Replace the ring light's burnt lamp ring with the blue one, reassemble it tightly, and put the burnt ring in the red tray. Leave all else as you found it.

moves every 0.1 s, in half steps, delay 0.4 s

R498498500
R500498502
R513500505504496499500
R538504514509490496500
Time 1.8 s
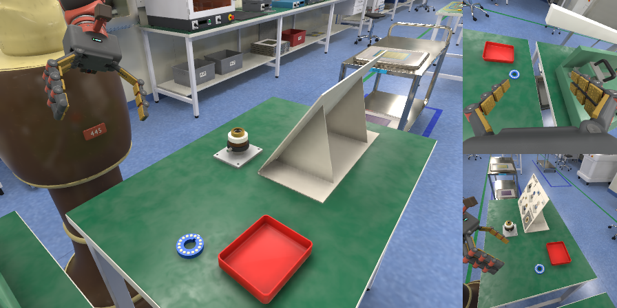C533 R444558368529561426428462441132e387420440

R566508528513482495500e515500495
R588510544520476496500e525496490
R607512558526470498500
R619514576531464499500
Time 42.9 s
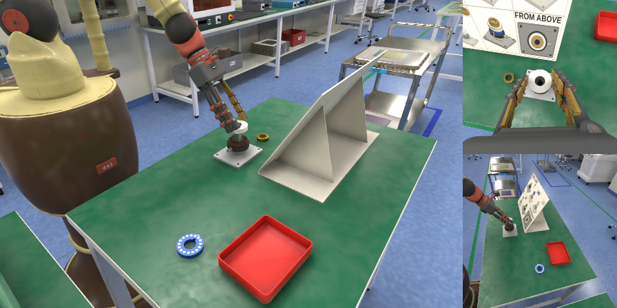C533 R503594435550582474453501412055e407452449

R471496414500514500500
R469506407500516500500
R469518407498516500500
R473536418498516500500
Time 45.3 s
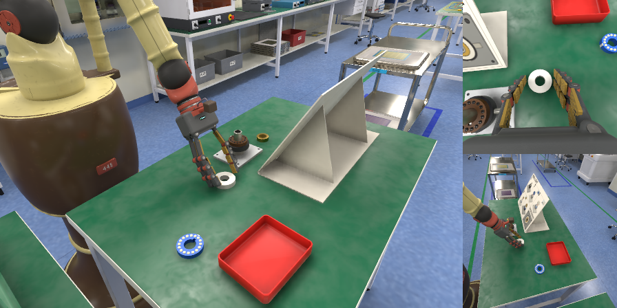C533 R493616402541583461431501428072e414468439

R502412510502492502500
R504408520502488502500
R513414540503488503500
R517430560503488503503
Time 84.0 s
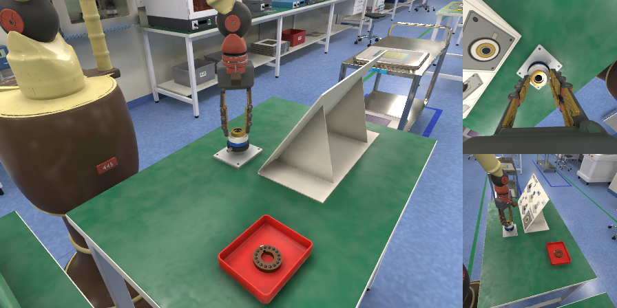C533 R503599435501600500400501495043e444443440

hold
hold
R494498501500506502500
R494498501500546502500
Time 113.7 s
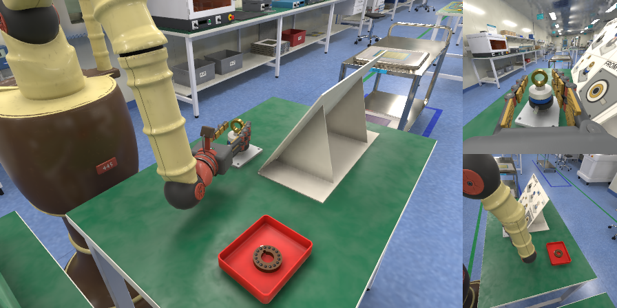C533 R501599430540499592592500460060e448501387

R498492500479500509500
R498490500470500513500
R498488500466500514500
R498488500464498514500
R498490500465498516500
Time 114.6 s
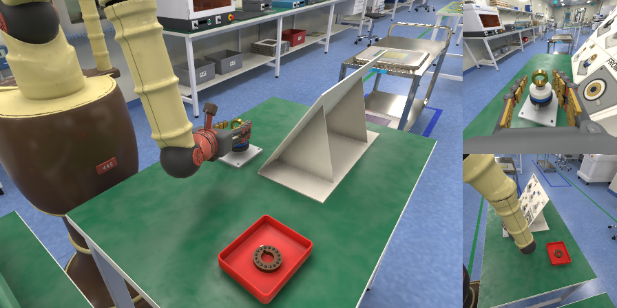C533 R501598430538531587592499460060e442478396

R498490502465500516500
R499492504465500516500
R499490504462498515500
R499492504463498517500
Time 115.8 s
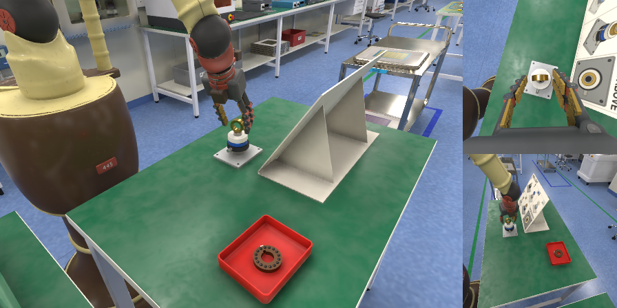C533 R503594433514594531592500460060e435444429

R499498504463498517500
R499498504463498517500
R499500504463500517500
R499498504463500517500
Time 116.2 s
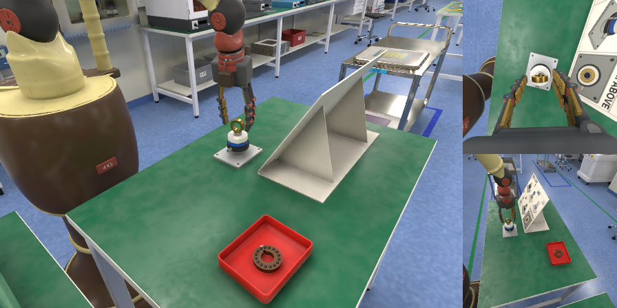C533 R503594435503600506591499460060e438441438

R498500502463500517500
R498500502463500517500
R498500502463500517500
R497500503463500517500
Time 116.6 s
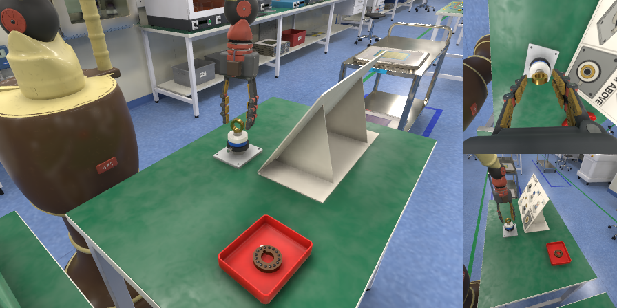C533 R504594436493598483592499460060e444445448

R497500503463500517500
R497502503463500517500
R497502503463500517500
R497502503463500517500
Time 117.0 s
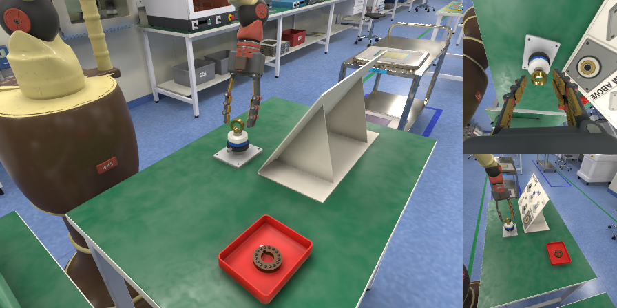C533 R505594437483589458592499460060e451453458

R497502503463500517500
R497504503463500517500
R496504501463500518500
R496504501463500518500
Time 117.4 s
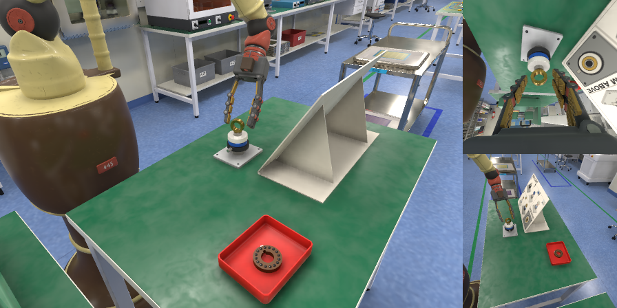C533 R505595438472570434592499460060e460465468

R496504501463500517500
R496502501467500516500
R494502499474500512500
R493500497483500508500
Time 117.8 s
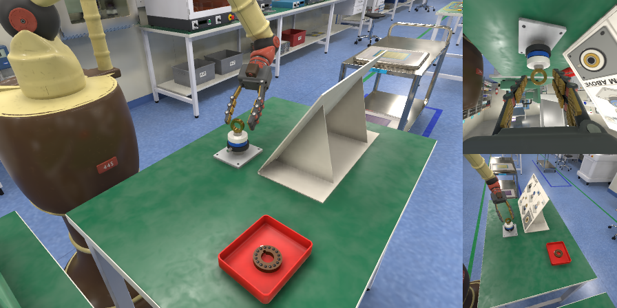C533 R506596439465547419592499460060e468481476

hold
R496496499
hold
hold
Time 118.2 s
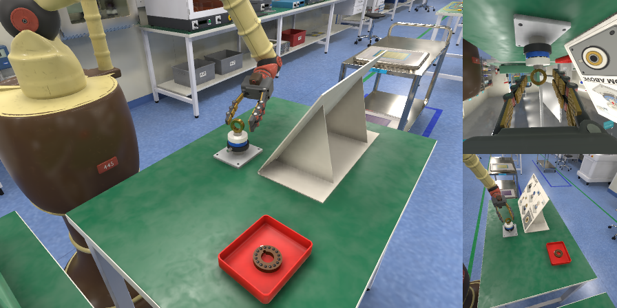C533 R506597439462528412592499460060e472494480

R496500501500500500492
R496502501500500500467
hold
hold
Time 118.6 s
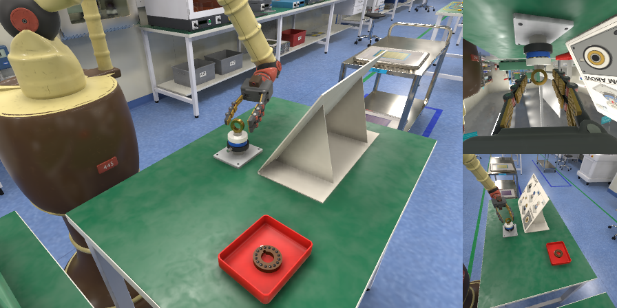C533 R505597439461527412592499460060e472494480

hold
hold
hold
hold
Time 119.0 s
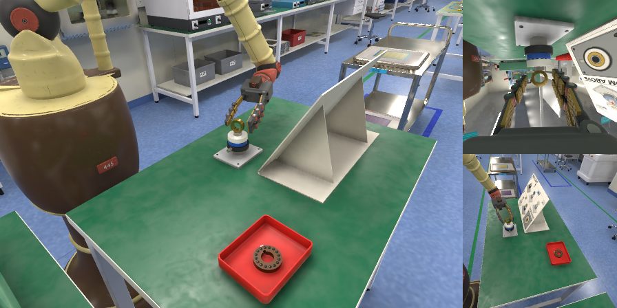C533 R505598439461526412592499460047e472495480

hold
hold
hold
R496490501
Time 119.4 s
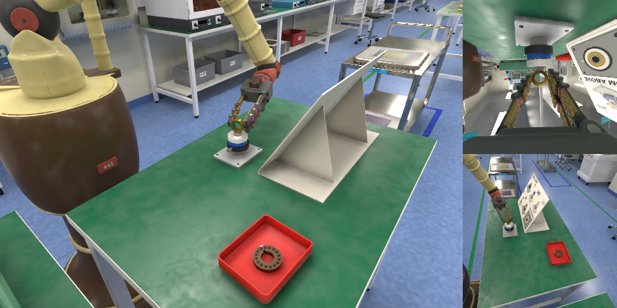C533 R505598439461526412592499460038e472495480

R496482501
R496482499507500496500
R495488497515500493500
R497490497524500488500
R497490497532500487500
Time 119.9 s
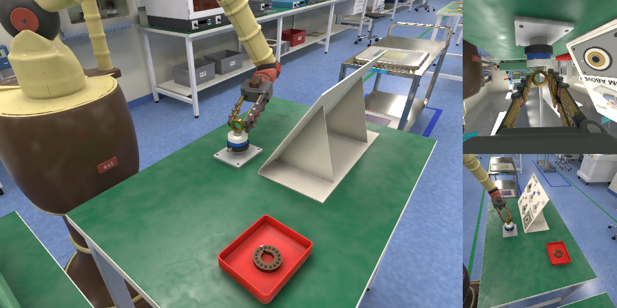C533 R505597439462526412592499460038e472494480

R498488498537500483500
R495490497537502483500
R495490497535502484500
R497492497535500484500
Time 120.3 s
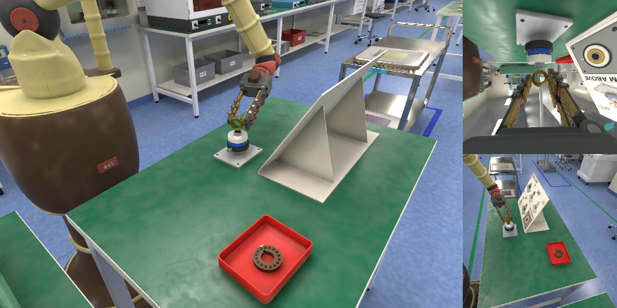C533 R505595439464540416592499460038e468482477

R497492497537500483500
R495492495537500483500
R495494495535500484500
R495494495535502484500
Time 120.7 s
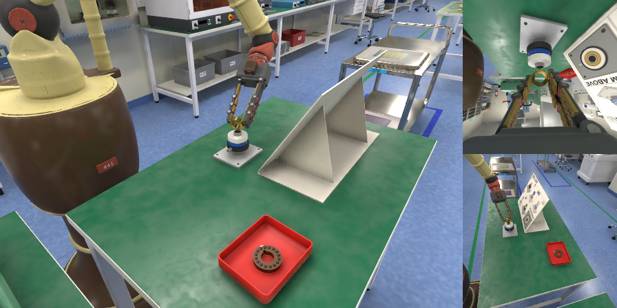C533 R505594438471567431592499460038e460466469

R495496495536502486500
R495496495538500485500
R495498495537500483500
R495498495535500484500
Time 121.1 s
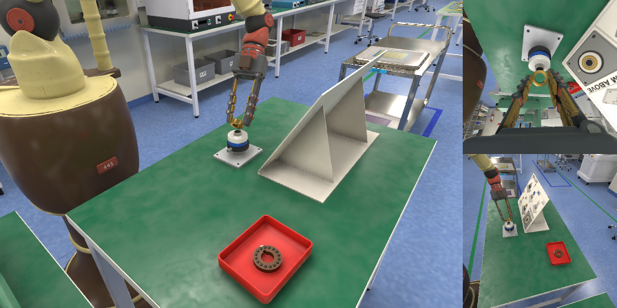C533 R504593437479583449592499460038e452454459

R494500493536500486500
R495500495538500485500
R495500495537500483500
R494502493535500484500
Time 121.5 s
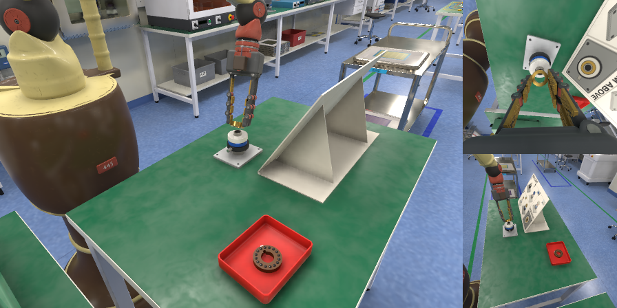C533 R504594436489596473592499460038e444446450

R494502493535502484500
R495504495535502484500
R497502497530500487500
R495500497523500491500
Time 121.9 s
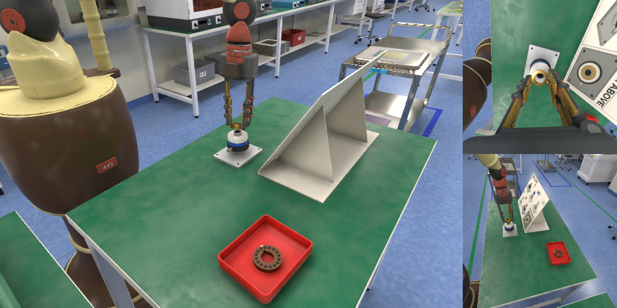C533 R504594435500600499592499461038e439442440

hold
R498498500503500497500
hold
hold
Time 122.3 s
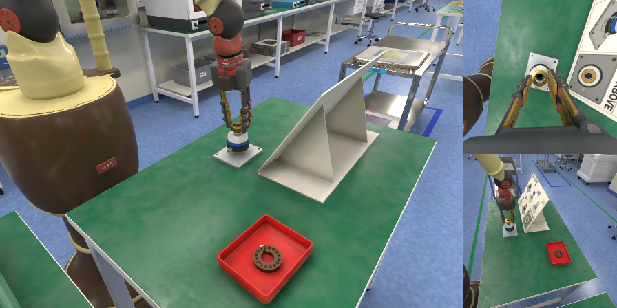C533 R503595434510597521592499460038e436443432

R496500499
R496504499
R498506498
R498504500
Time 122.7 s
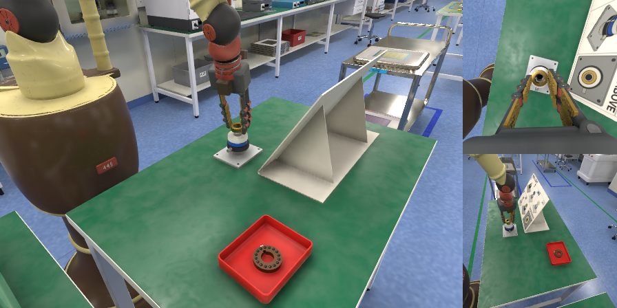C533 R503596434512596524592499460038e436444431

R498502500
R496502501
R496504501
R498502500502502500500
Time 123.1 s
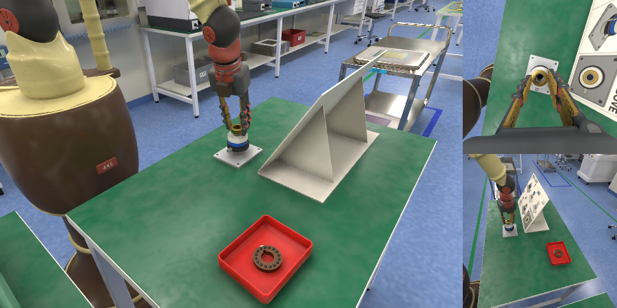C533 R503597433511596524592499460038e437445431

R496502501502514500500
R496502501500530500500
R497502503500538502500
R497502503500536502500
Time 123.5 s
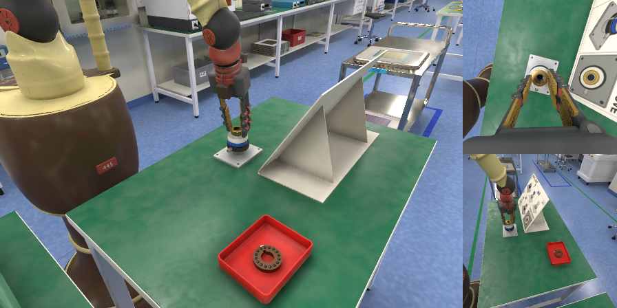C533 R503598433512596524591499459038e438445431

R497502503500522500500
hold
hold
R498496500
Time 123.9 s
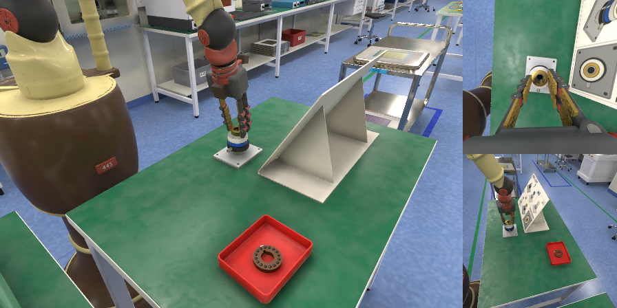C533 R503598433516596521581499442038e436444432

hold
hold
hold
R496496501
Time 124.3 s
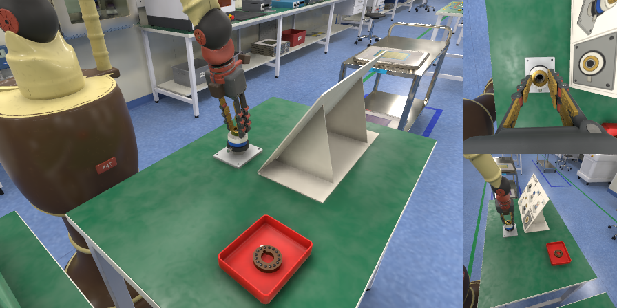C533 R503598433518596520577499437038e436444432

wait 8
R496496501500500500515
R496496501500500500512
hold
hold
hold
R498496498
hold
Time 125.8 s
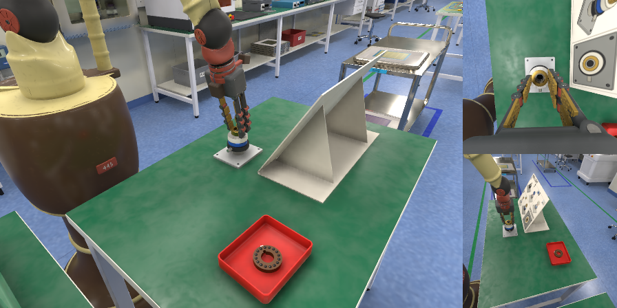C533 R503598433518596520577499437038e436443432

hold
R496498501495500505500
R497502505485500514500
R501504506476500520500
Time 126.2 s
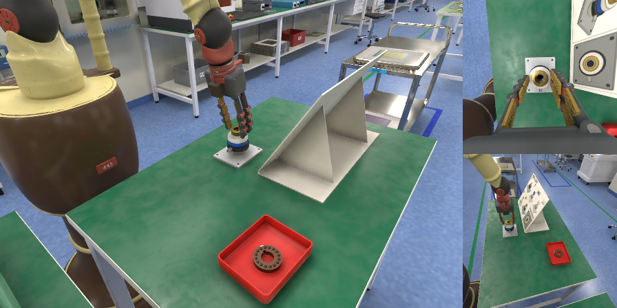C533 R503598434518596520577499437050e436443432

R504502507472500523500
R503498503475480518500
R500496498485436507500
R495496497494402501500
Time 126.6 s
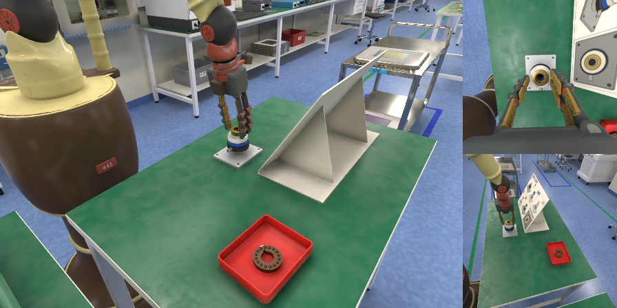C533 R503599434507599509577500437050e440443436

R495496497500388500500
R496496501500386500500
R498498500500386500500
R498496500500386500500
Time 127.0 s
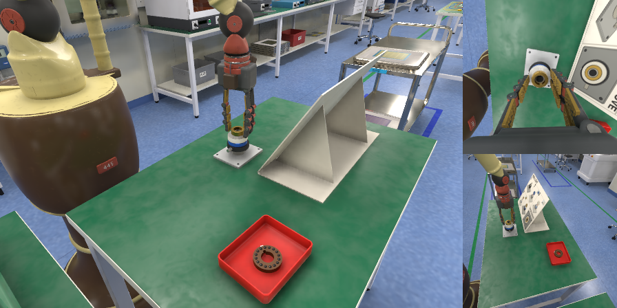C533 R504599435501600500596499472050e443444440

R498496500500388500500
R498496500500388500500
R498496500500386500500
R498496498502386500500
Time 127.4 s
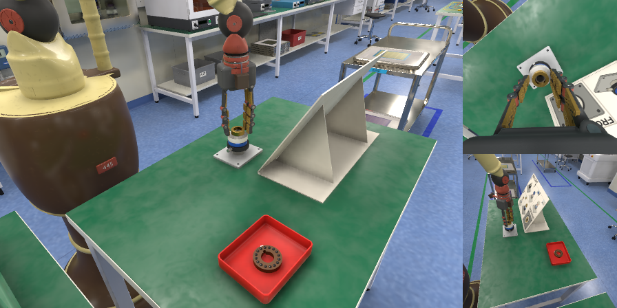C533 R503599435500600500585500553050e443444440

R498496498502386500500
R498498498500388500500
R498496500500388498500
R498496500500386498500
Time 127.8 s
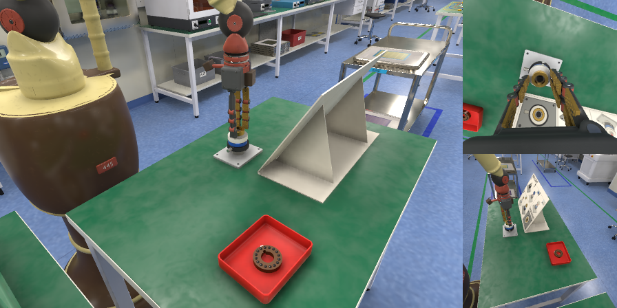C533 R503599435500600500507500600050e443444440

R496496501500386500500
R496498501500386500500
R498498500500386500500
R498496498500388500500
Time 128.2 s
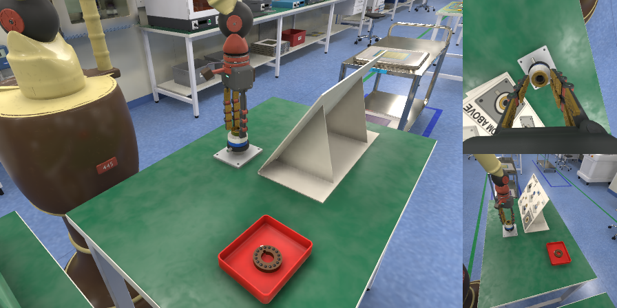C533 R504599435501600500431501572050e443444440

R498496498500388500500
R496496499500386500500
R496496501500386500500
R496496501502386500500
